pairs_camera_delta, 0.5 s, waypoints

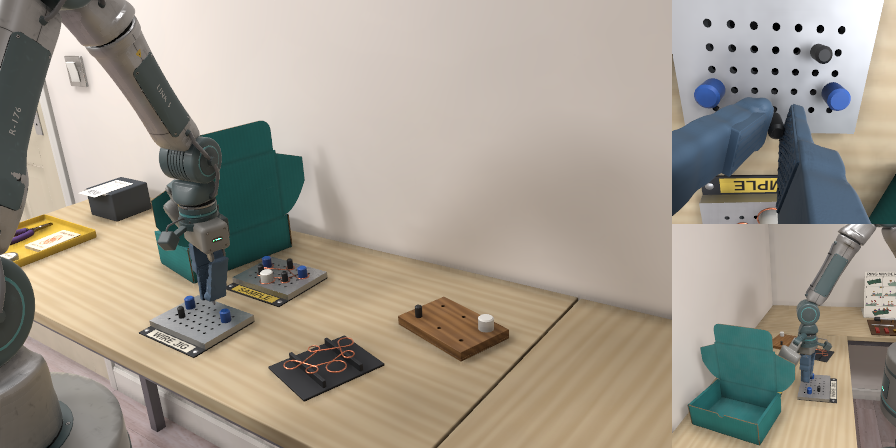R -221 120 1211, 5 91 41, -59 -30 75, 10. Base. Camera 1372, -9 -93 -36

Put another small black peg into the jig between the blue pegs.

position x=+0 y=+15 z=+8 grip=-10 | base forward=+0 left=+0 turn_left=+0.0
